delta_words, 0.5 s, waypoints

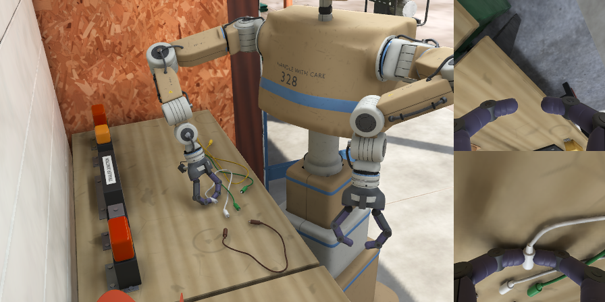R -98 833 1207, 28 93 -22, 61 0 79, 6, tips 0 -12 129, 0 11 129. L 253 715 824, -10 95 -29, 95 0 -31, 24, tips 0 21 130, 0 -20 131. Base. Camera 1631, -3 48 88, 100 6 0

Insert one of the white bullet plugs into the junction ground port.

R left 11 up 28 away 2 tipaway 3 cw 10 close 6t500507496i500487493 L right 0 tipaway 0 close 1t500500499i500499500 B500500500
